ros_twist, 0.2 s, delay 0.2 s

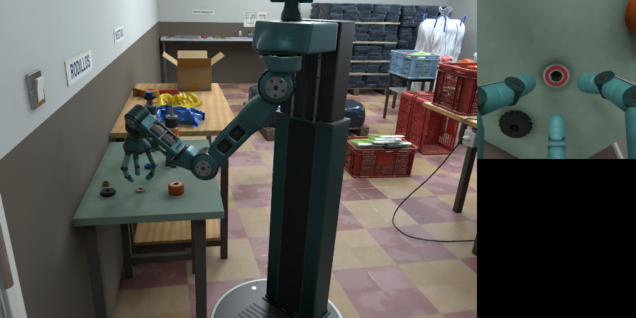R 300 -426 65, 0 -1 -100, 42 91 -1, 48, tips 0 -32 153, 28 16 153, -28 16 152. Base. Camera 1015 725 636, -68 -64 -36, -69 73 2

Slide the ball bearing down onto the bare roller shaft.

twist: {linear: {x: 0.000, y: 0.000, z: -0.092}, angular: {x: 0.00, y: 0.00, z: 0.00}}
gripper: {position: 0.048}
thumb: {thumb_x: 0.000, thumb_y: 0.000, thumb_z: 0.000}
index: {index_x: 0.000, index_y: 0.000, index_z: 0.000}
middle: {middle_x: 0.000, middle_y: 0.000, middle_z: 0.000}
cmd_vel: {linear: {x: 0.000, y: 0.000}, angular: {z: 0.00}}
